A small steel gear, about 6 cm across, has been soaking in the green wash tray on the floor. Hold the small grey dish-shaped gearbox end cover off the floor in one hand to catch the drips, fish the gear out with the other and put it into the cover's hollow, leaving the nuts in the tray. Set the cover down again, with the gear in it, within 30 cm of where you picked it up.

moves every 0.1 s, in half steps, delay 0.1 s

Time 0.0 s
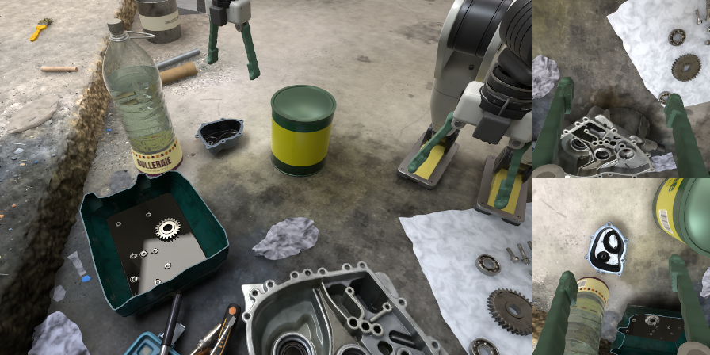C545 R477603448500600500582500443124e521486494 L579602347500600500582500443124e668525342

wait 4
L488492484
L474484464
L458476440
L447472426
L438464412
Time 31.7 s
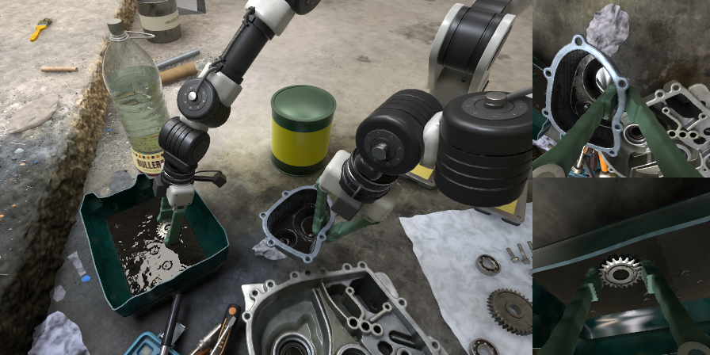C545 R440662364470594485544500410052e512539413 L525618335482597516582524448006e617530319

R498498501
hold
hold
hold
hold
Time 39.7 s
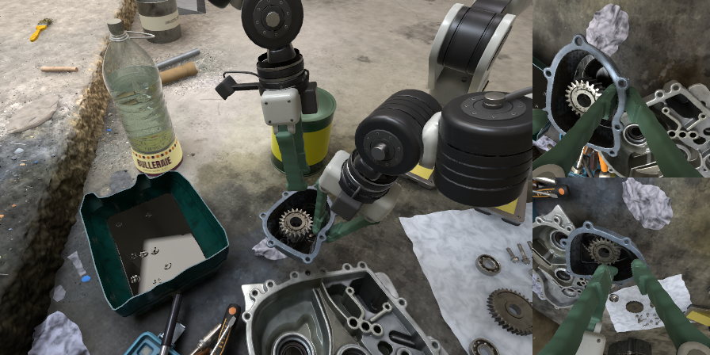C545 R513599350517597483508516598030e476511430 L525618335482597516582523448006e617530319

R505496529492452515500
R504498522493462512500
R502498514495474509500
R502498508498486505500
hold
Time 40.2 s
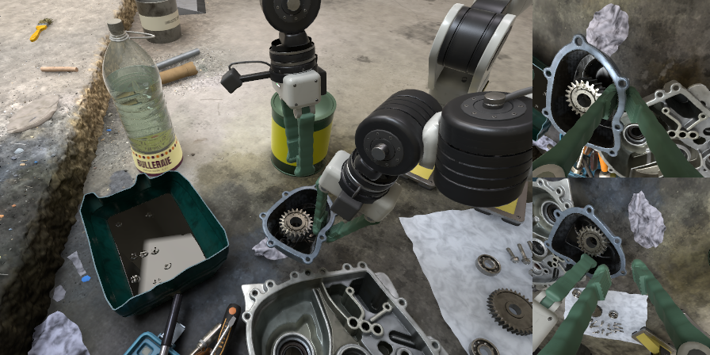C545 R514598356511598482471521593030e476509435 L525618335482597516582523448006e617530319

R500500500
hold
R500502500
R501516497
R502532495
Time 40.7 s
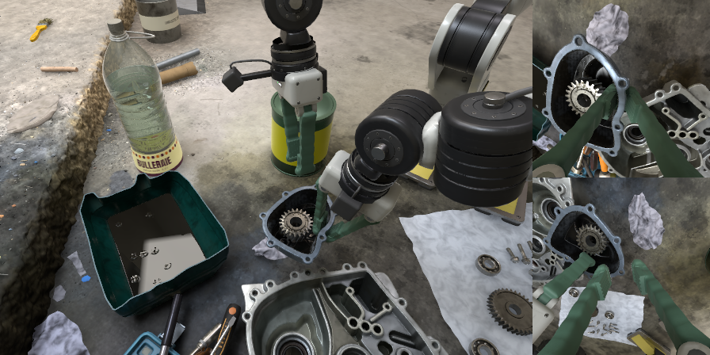C545 R514599356511598482470521593030e476509435 L525618335482597516582523448006e617530319

R505546491
R504552489
R506554488
R505552491498500501500
R506544493
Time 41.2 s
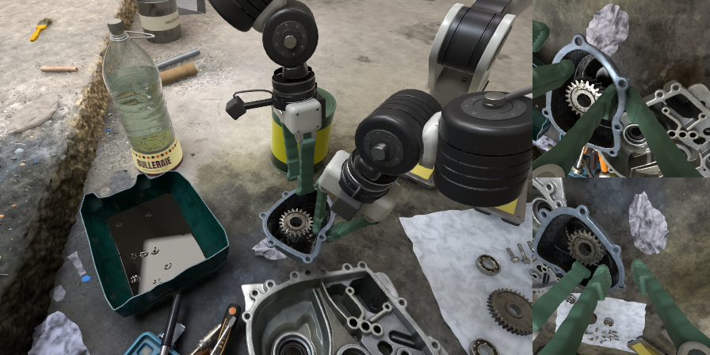C545 R516612353511598482470520593030e481516433 L525618335482597516582523448006e617530319

R504536494
R505522496
hold
hold
R498498501500500500470
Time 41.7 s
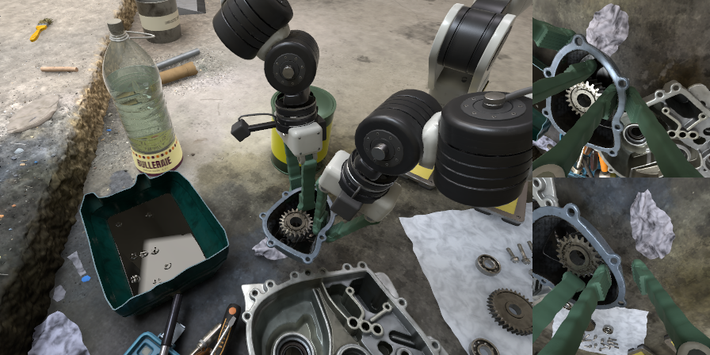C545 R516618352511598482470521593030e483518433 L525618335482597516582523448006e617530319

hold
hold
hold
hold
hold
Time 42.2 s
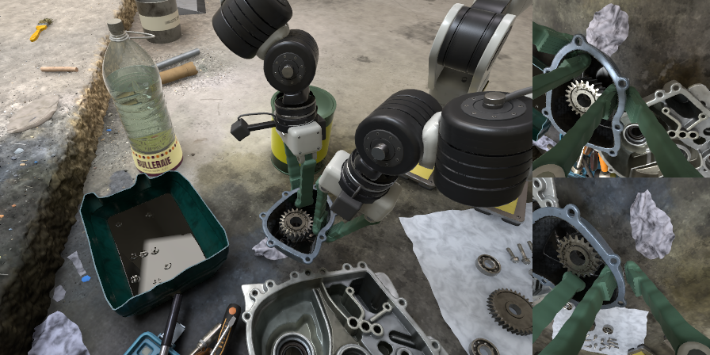C545 R516618352511598482470521593008e483518433 L525618335482597516582524448006e617530319

hold
hold
hold
hold
R502496499
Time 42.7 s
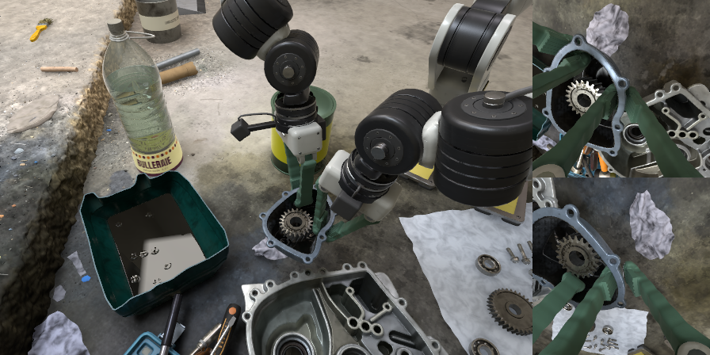C545 R516618352511598482470520593008e483518432 L525618335483597516582523448006e617530319

hold
hold
hold
L500498500499500503520
hold
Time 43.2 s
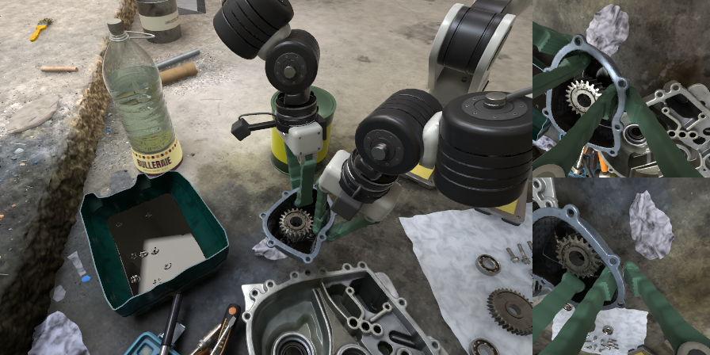C545 R516618352511598482470520593008e483518432 L525618335482597516582524448007e617530319

hold
hold
hold
hold
Le495496494
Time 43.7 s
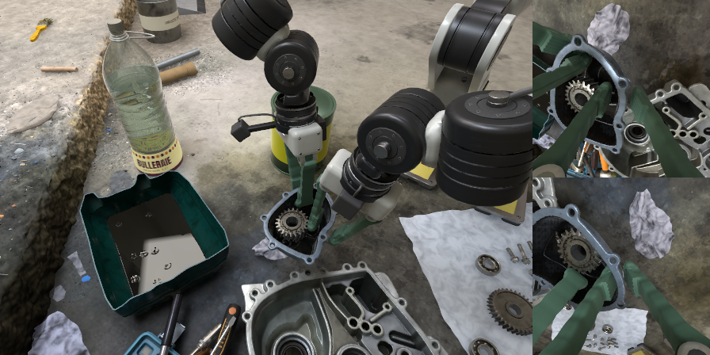C545 R516618352511598483470520593007e483518432 L525618335481597516582524448026e618530319

Le489488481
Le484482475
L499500498e481480474
Le481478474
Le480478476
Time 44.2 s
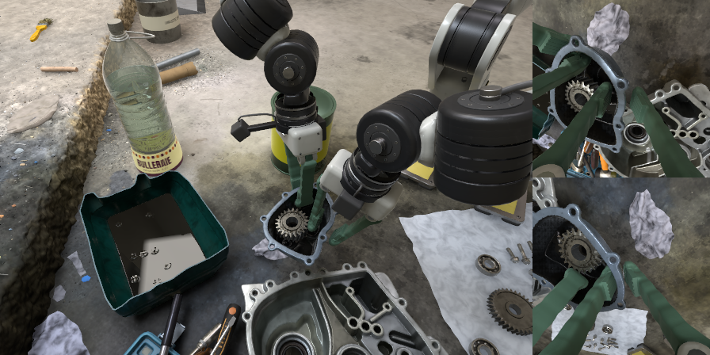C545 R516618352511598483470520593007e483518432 L525618335481597516582524448026e614526313

Le481478478
Le480476476
Le481476478
L500500500502500499500e481476483
Le481474483
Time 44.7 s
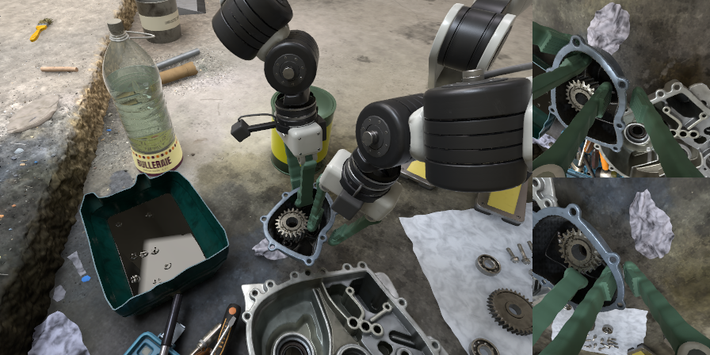C545 R516618352511598483470520593007e483518432 L525618335481597516582524448026e610520307

Le482476484
L500498500e482476484
Le482474484
L500496500e482474486
L505480497e494484478
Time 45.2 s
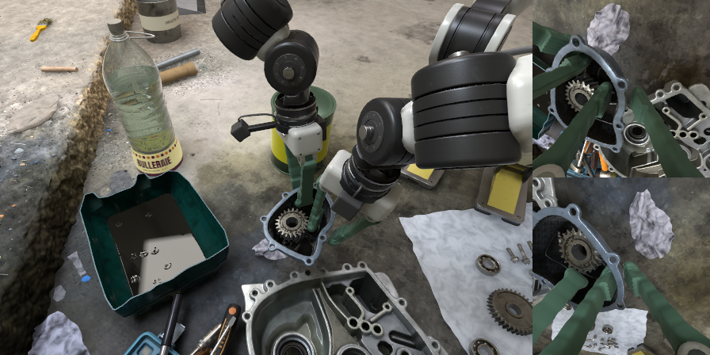C545 R516618352511598483470520593007e483518432 L525618335481597516582524448026e605514303

L510460493e508488465
L516440488e517490452
L521424483e522488448
L535420481e529490444
L549424477e537492443
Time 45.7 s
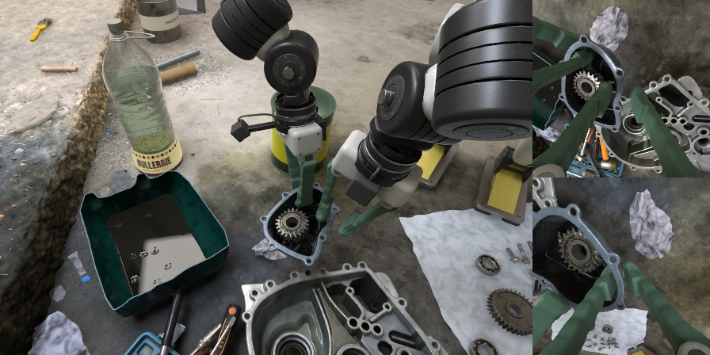C545 R516618352511598483470520593007e483518432 L530602331481597516582525448026e610511290

L551438478e536494450
L543454479
L525474488
L509490496
hold
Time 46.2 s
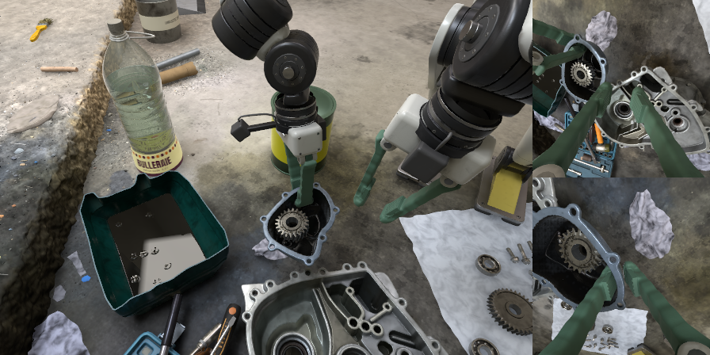C545 R516618352511598483470520593007e483518432 L539591327481597516582525448026e617510281

hold
R493500514
R484506532 L500500500
R473512555496500502500
R466516569495500503500e486462569
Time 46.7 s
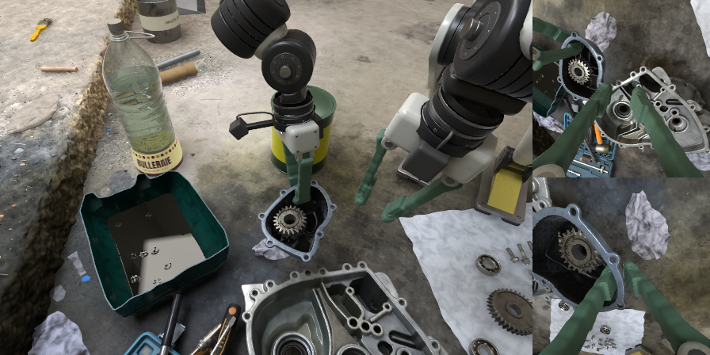C545 R514620356511598483470520593007e482516438 L539591327482597516582524448026e617510281

R461520585495500503500
R458522593
R455522597497500504500
R453524597495500504500
R453524597495500504500
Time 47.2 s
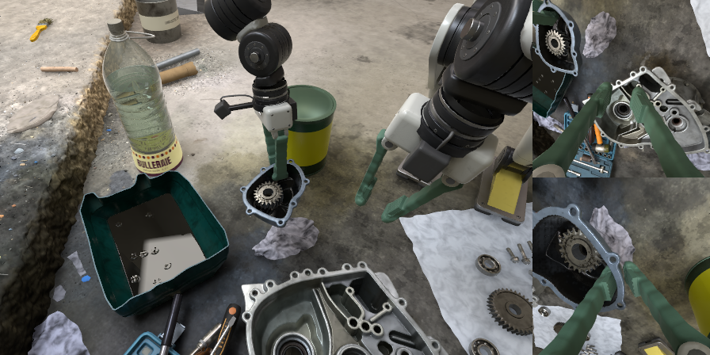C545 R503626380509598481470521593007e480504456 L539591327482597516582524448026e617510281

R455524597
R455522597497500504500
R455522597495500504500
R455524597
R455524597497502504500
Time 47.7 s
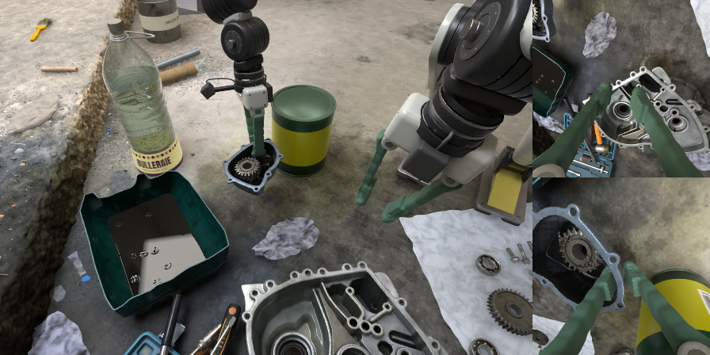C545 R491633405507597478469523592007e480494467 L539591327482597516582524448026e617510281

R453524597498502505500
R455522597498500505500
R455522597497500504500
R455524597497500504500e504496509
R455524597497500504500e509504509
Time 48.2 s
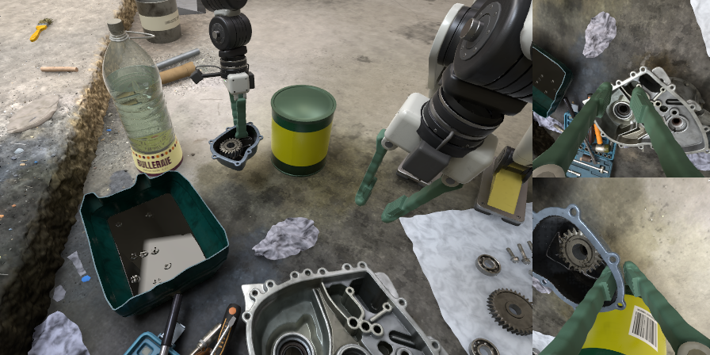C545 R479640431504597476469524592007e481492472 L539591327482597516582524448026e617510281

R454524595496500506500e517512512
R458524598
R456524594497500504500
R463528580
R472534562500502504500
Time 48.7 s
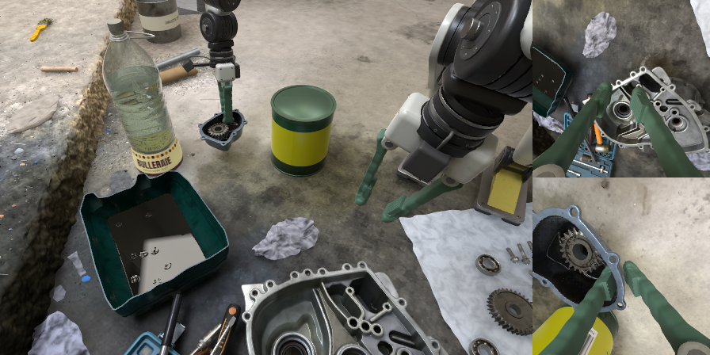C545 R467648456502597474468525591007e487499473 L539591327482597516582524448026e617510281

R485542534
R494544512499500503500
R497536499
R499526498
hold
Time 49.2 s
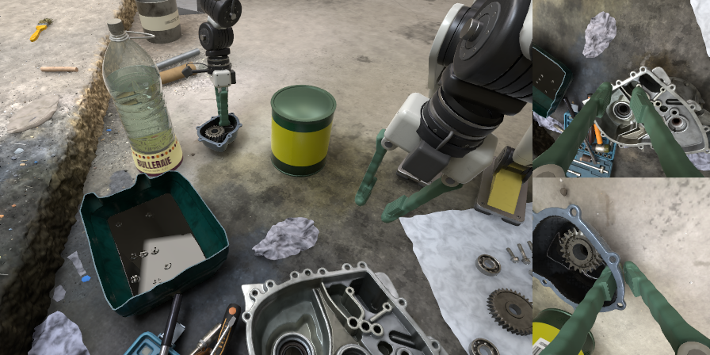C545 R464658462501597474468524591007e494513467 L539591327482597516582524448026e617510282

R502502499
hold
hold
hold
hold
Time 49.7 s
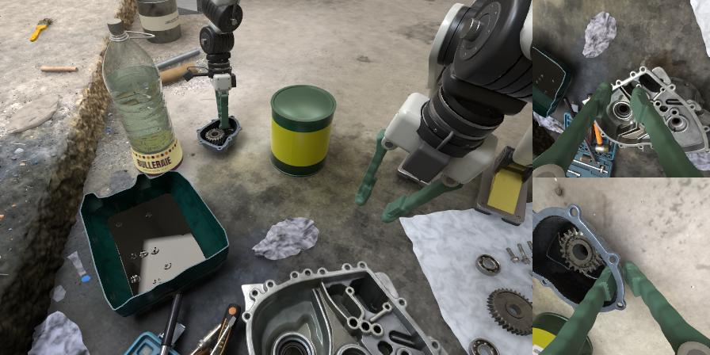C545 R464660462501597475468524591007e495514466 L539591327482597516582524448026e617510282

R500496500
hold
hold
R500496500498500501521
hold
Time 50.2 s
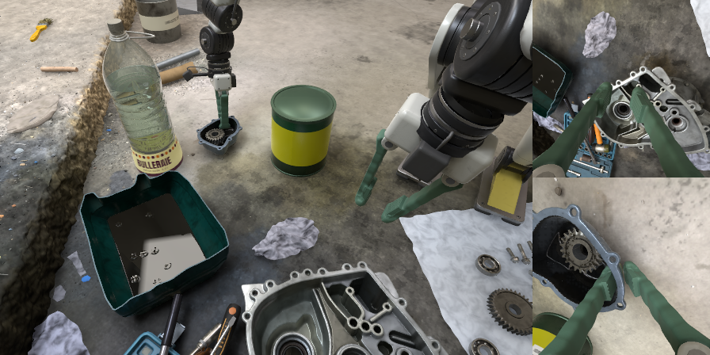C545 R465659462501597475468524592007e495513467 L539591327482597516582524448026e617510281

hold
hold
hold
hold
R500488504
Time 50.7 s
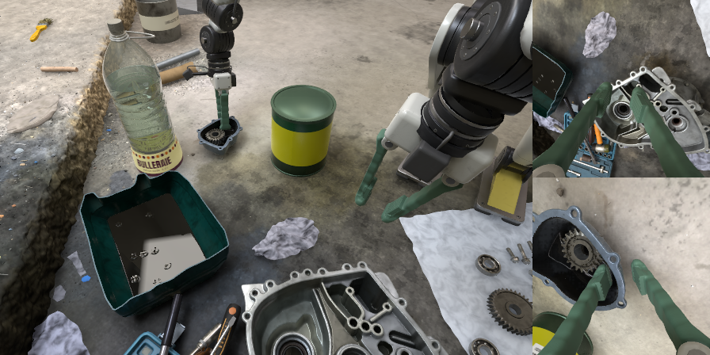C545 R465659462500597474468525591028e495513467 L539591327482597516582524448026e617510282

R499466512
R498440519
R500422522
R500410524
R500402524
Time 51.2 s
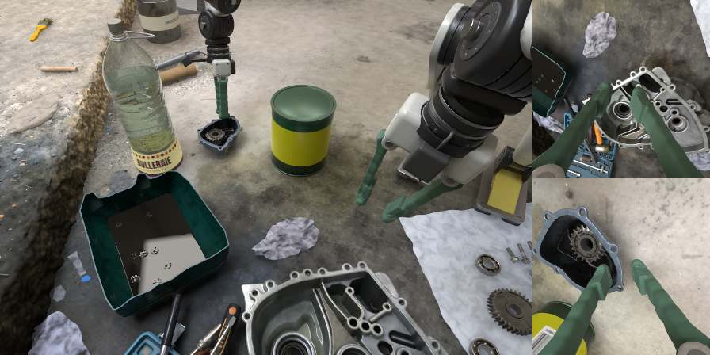C545 R464645467500597475468524592028e487494477 L539591327482597516582524448026e617510281

R500408520
R501426515
R502454508
R500480504
hold
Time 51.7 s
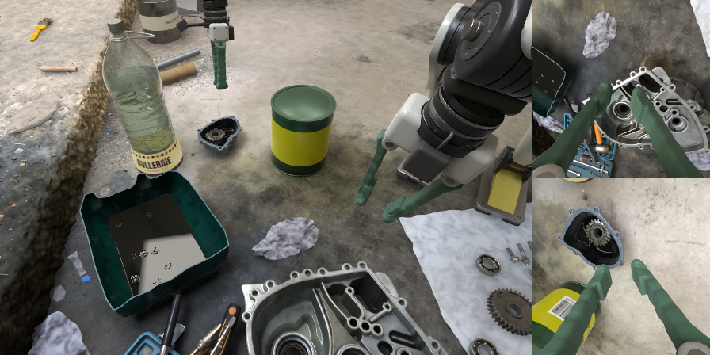C545 R465626471500597474468524591028e480476479 L539591327482597516582524448026e617510282

hold
hold
hold
hold
R500502500
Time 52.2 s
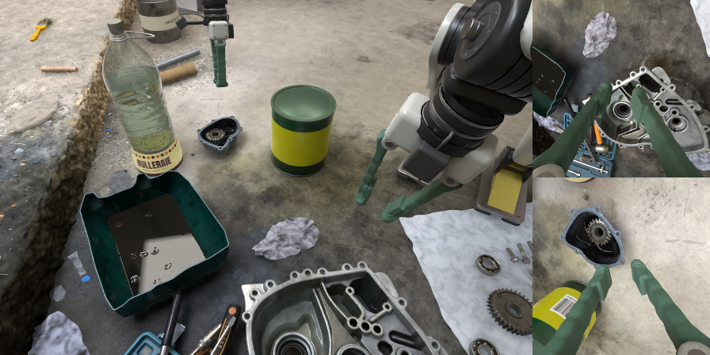C545 R464626471500597474468525591028e480476479 L539591327482597516582524448026e617510282

R498504501
hold
hold
hold
hold
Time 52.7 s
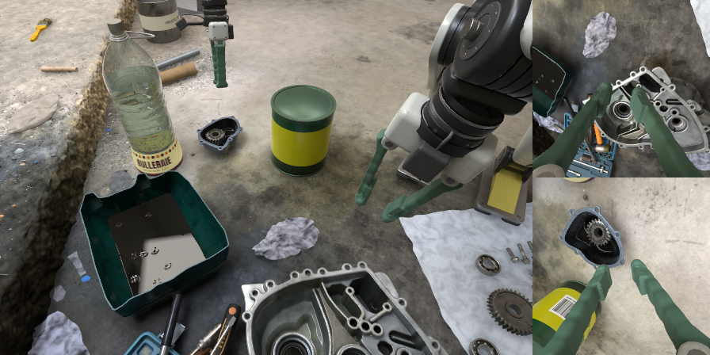C545 R464627471500597474468525591028e481477479 L539591327482597516582524448026e617510282

hold
hold
hold
hold
hold
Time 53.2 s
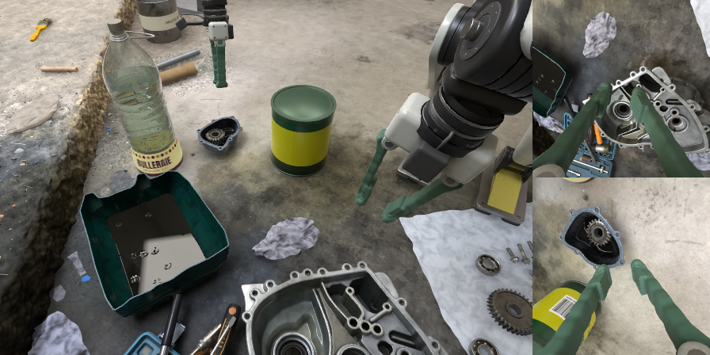C545 R464627471500597474468525591028e481477479 L539591327482597516582524448026e617510282

hold
hold
hold
hold
hold
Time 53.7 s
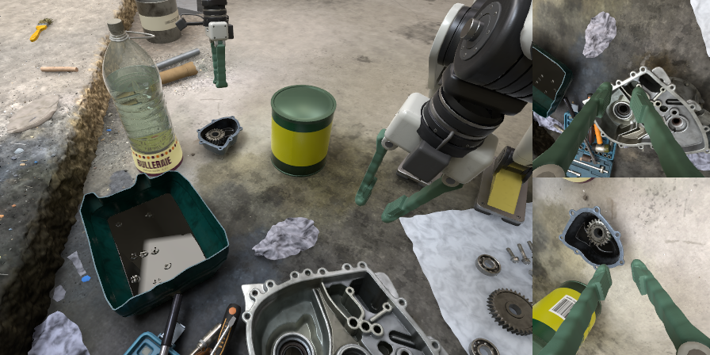C545 R464627471500597474468525591028e481477479 L539591327482597516582524448026e617510282

hold
hold
hold
hold
hold
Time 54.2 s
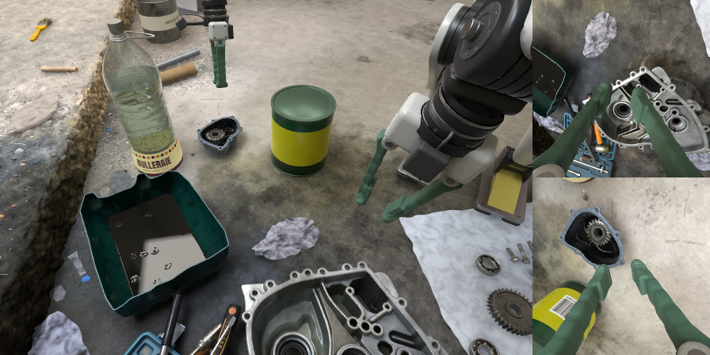C545 R464627471500597474468525591028e481477479 L539591327482597516582524448026e617510282

done
